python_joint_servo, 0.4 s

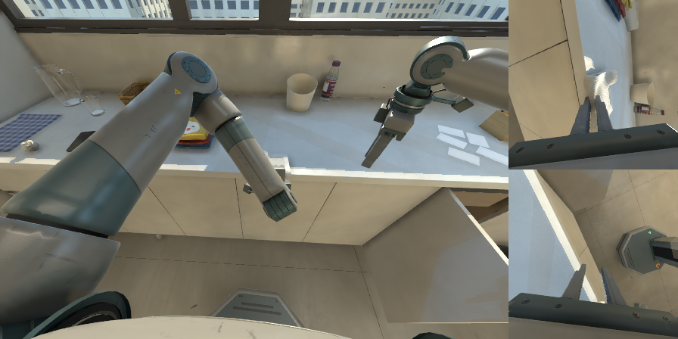R joints 102 55 -89 113 101 -98 -1, 539 -304 162, 0 0 -100, -87 49 0, 36. L joints 101 -4 -130 124 36 -96 55, 580 -23 15, 85 5 -53, 53 3 85, 13. Torso joints 669. Base. Head 6 48. Camera 134 6 522, 67 7 -74, 10 -99 0
right.servo_j([1.784, 0.961, -1.546, 1.981, 1.760, -1.704, -0.019])
right.gripper.move(0.036)
left.servo_j([1.761, -0.065, -2.261, 2.158, 0.626, -1.674, 0.955])
left.gripper.move(0.013)
torso.move(0.669)
base.move(0.000, 0.000, 0.000)
head.move(0.100, 0.829)

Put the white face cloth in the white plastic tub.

left.servo_j([1.822, -0.026, -2.197, 2.177, 0.690, -1.644, 0.912])
left.gripper.move(0.010)
